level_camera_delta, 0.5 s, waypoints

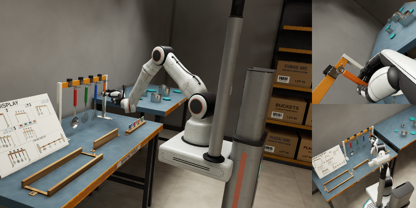R -317 383 1812, -94 0 35, 35 0 94, 11, tips 21 49 176, 34 81 178, 9 82 178, -14 60 80, -31 59 72. Base. Camera 595, 2 23 97, 100 -10 0

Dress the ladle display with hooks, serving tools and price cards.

R499505500500500500489t501504499i500498499m500498499r500500500l501500500 B500500500
